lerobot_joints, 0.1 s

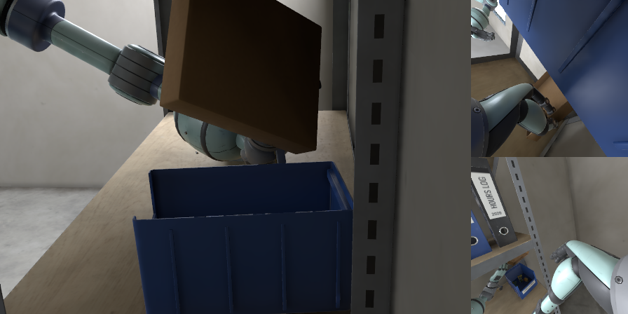R joints 95 48 -51 141 -113 86 -62, 424 -62 1345, 26 70 -66, 96 -23 14, 96, tips 15 -12 123, 21 106 124, 4 106 125, -13 107 122. L joints 57 34 -51 38 29 64 -47, 781 368 1184, 83 15 54, 11 90 -41, 0, tips 20 -40 124, 27 -52 126, 4 -53 125, -12 -54 120. Torso joints 484. Camera 1270 -99 1335, -76 56 -33, 61 79 -5
{"right_j1.pos": 95.0, "right_j2.pos": 47.7, "right_j3.pos": -51.1, "right_j4.pos": 140.9, "right_j5.pos": -112.8, "right_j6.pos": 86.5, "right_j7.pos": -61.8, "right_grip.pos": 100, "right_thumb_x.pos": 14.9, "right_thumb_y.pos": -12.0, "right_thumb_z.pos": 123.1, "right_index_x.pos": 21.1, "right_index_y.pos": 105.6, "right_index_z.pos": 124.2, "right_middle_x.pos": 3.9, "right_middle_y.pos": 106.3, "right_middle_z.pos": 125.3, "right_ring_x.pos": -12.6, "right_ring_y.pos": 106.7, "right_ring_z.pos": 121.6, "left_j1.pos": 57.1, "left_j2.pos": 33.9, "left_j3.pos": -51.4, "left_j4.pos": 37.8, "left_j5.pos": 29.0, "left_j6.pos": 64.1, "left_j7.pos": -47.2, "left_grip.pos": 0, "left_thumb_x.pos": 20.4, "left_thumb_y.pos": -40.4, "left_thumb_z.pos": 123.8, "left_index_x.pos": 26.9, "left_index_y.pos": -51.8, "left_index_z.pos": 125.6, "left_middle_x.pos": 4.1, "left_middle_y.pos": -52.8, "left_middle_z.pos": 124.6, "left_ring_x.pos": -12.1, "left_ring_y.pos": -54.0, "left_ring_z.pos": 120.2, "t1.pos": 483.7}

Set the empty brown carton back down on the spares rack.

{"right_j1.pos": 95.0, "right_j2.pos": 47.7, "right_j3.pos": -51.1, "right_j4.pos": 140.9, "right_j5.pos": -112.8, "right_j6.pos": 86.5, "right_j7.pos": -61.7, "right_grip.pos": 100, "right_thumb_x.pos": 14.9, "right_thumb_y.pos": -12.0, "right_thumb_z.pos": 123.1, "right_index_x.pos": 21.1, "right_index_y.pos": 105.6, "right_index_z.pos": 124.3, "right_middle_x.pos": 3.9, "right_middle_y.pos": 106.3, "right_middle_z.pos": 125.3, "right_ring_x.pos": -12.6, "right_ring_y.pos": 106.7, "right_ring_z.pos": 121.6, "left_j1.pos": 57.1, "left_j2.pos": 34.0, "left_j3.pos": -51.2, "left_j4.pos": 38.2, "left_j5.pos": 29.1, "left_j6.pos": 63.9, "left_j7.pos": -47.3, "left_grip.pos": 0, "left_thumb_x.pos": 20.1, "left_thumb_y.pos": -69.8, "left_thumb_z.pos": 107.7, "left_index_x.pos": 19.9, "left_index_y.pos": -36.4, "left_index_z.pos": 117.8, "left_middle_x.pos": 4.6, "left_middle_y.pos": -44.7, "left_middle_z.pos": 119.9, "left_ring_x.pos": -11.9, "left_ring_y.pos": -52.0, "left_ring_z.pos": 119.3, "t1.pos": 483.7}
